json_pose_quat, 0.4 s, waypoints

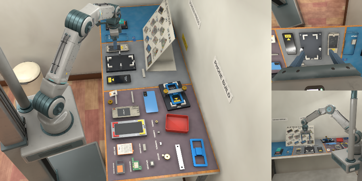R 492 407 157, -1 0 -100, 19 98 0, 85. Base. Camera 183 -794 1238, 22 58 -78, 94 -35 0
{"arm": {"position": [0.492, 0.407, 0.157], "rotation": [0.003, -0.093, -0.996, 0.000], "gripper": 0.085}, "base": [0.000, 0.000, 0.000]}

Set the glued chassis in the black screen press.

{"arm": {"position": [0.512, 0.510, 0.070], "rotation": [0.001, -0.120, -0.993, -0.004]}}
